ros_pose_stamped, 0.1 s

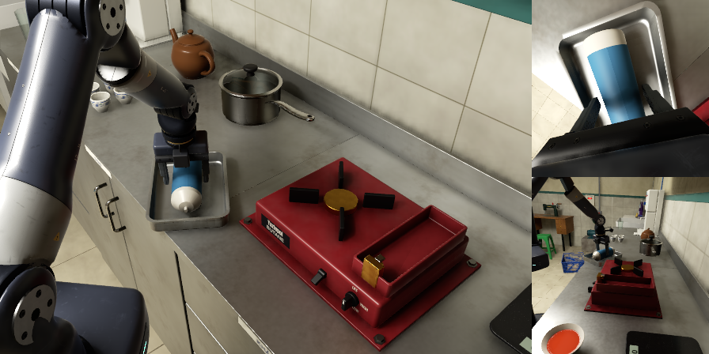R 129 538 55, -4 16 -99, 98 21 -1, 78. Camera 405 -302 738, -9 78 -62, 99 11 0
pose: {position: {x: 0.1290, y: 0.5377, z: 0.0548}, orientation: {x: -0.626, y: -0.775, z: -0.050, w: 0.068}}
gripper: {position: 0.0778}

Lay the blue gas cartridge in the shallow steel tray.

pose: {position: {x: 0.1302, y: 0.5317, z: 0.0868}, orientation: {x: -0.626, y: -0.775, z: -0.053, w: 0.064}}
gripper: {position: 0.0868}
